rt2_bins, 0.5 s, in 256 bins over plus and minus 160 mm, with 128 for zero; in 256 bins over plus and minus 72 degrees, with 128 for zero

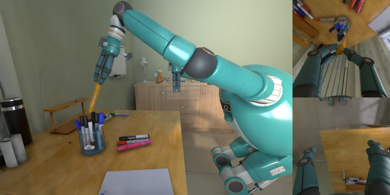R 437 37 183, -1 0 -100, 0 100 0, 126, tips 0 -75 146, 12 74 147, -12 74 147. L 705 404 275, 39 17 -91, -66 73 -15, 9, tips 0 13 145, 12 -15 147, -12 -12 146. Camera 444 833 303, 22 -95 -21, -98 -21 -5

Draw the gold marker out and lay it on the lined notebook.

0 128 128 128 128 128 128 0 128 128 128 128 128 128 128 128 128 99 148 118 167 156 75 255 128 128 128 128 128 128 128 128 128
